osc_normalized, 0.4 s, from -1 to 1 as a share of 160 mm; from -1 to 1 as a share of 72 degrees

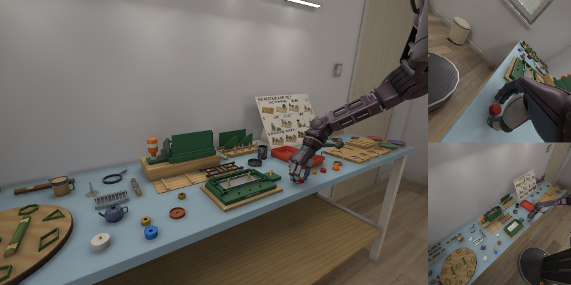R 303 -331 14, 0 0 -100, 44 90 0, 32, tips 13 17 104, 20 62 105, 5 62 105, -9 34 55, -18 33 50. Base. Camera 175 391 355, 55 -79 -29, -82 -57 -1

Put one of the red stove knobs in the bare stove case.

[0.000, 0.000, 0.000, 0.000, 0.000, 0.000, 0.42, -0.001, 0.034, 0.000, 0.000, -0.026, 0.000, 0.005, -0.030, -0.002, 0.000, 0.000, 0.000, 0.000, 0.000, 0.000, 0.000, 0.000, 0.000]
